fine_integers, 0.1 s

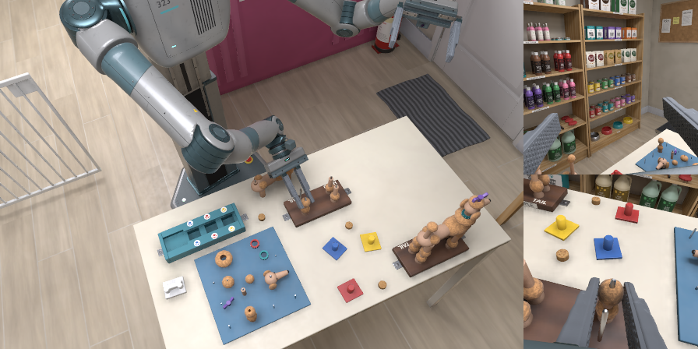R 566 61 889, 78 -7 -62, -9 -100 0, 29. L 594 390 1338, 58 -81 -7, -80 -59 13, 128. Base. Camera 1036 -337 2018, -48 26 -84, 58 81 -8
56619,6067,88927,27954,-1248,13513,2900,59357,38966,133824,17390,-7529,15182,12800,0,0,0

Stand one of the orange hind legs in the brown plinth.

56633,6053,88839,28002,-1231,13364,4600,59392,38962,133807,17392,-7540,15188,12800,-20,21,1
